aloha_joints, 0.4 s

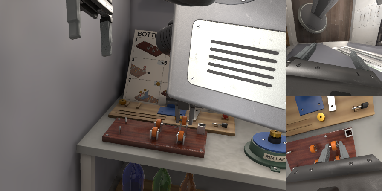R joints 81 35 -126 119 -74 -36 65, 386 -344 930, 13 -30 -95, -91 -41 0, 29. L joints 124 -13 -124 93 -69 59 -162, 392 46 1222, -42 34 -84, -19 88 44, 110. Torso joints 911. Camera -72 497 1358, 56 -75 -35, -79 -61 5
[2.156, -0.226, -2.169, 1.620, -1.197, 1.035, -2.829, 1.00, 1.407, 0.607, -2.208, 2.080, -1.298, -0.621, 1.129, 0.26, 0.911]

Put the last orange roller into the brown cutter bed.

[2.156, -0.226, -2.169, 1.620, -1.197, 1.034, -2.829, 1.00, 1.393, 0.607, -2.207, 2.062, -1.287, -0.628, 1.112, 0.15, 0.911]
